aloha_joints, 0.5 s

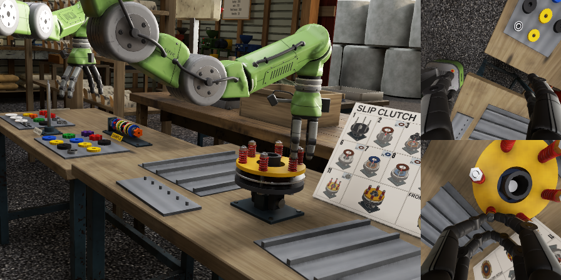R joints 26 20 30 61 124 144 73, 539 -418 989, 0 0 -100, 91 41 0, 10, tips 17 -13 146, 18 13 146, -18 4 145, -18 -5 145. L joints 22 37 37 27 135 127 -62, 622 415 1036, 1 0 -100, 100 9 1, 126, tips 19 74 147, 18 -74 147, -18 -74 146, -18 74 147. Torso joints 820. Base. Camera -482 -799 1250, 83 52 -22, 54 -84 6
[0.386, 0.651, 0.649, 0.477, 2.363, 2.209, -1.079, 1.00, 0.019, 0.074, 0.147, 0.018, -0.074, 0.147, -0.018, -0.074, 0.146, -0.018, 0.074, 0.147, 0.451, 0.341, 0.526, 1.070, 2.156, 2.505, 1.276, 0.08, 0.017, -0.013, 0.146, 0.018, 0.013, 0.146, -0.018, 0.004, 0.145, -0.018, -0.005, 0.145, 0.820, 0.000, 0.000, 0.000]

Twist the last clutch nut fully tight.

[0.386, 0.653, 0.647, 0.476, 2.363, 2.208, -1.079, 1.00, 0.018, 0.073, 0.148, 0.018, -0.073, 0.147, -0.018, -0.075, 0.146, -0.018, 0.075, 0.146, 0.455, 0.342, 0.509, 1.091, 2.148, 2.519, 1.388, 0.00, 0.019, 0.019, 0.126, 0.015, -0.030, 0.116, -0.018, -0.035, 0.112, -0.018, 0.034, 0.113, 0.820, 0.000, 0.000, 0.000]
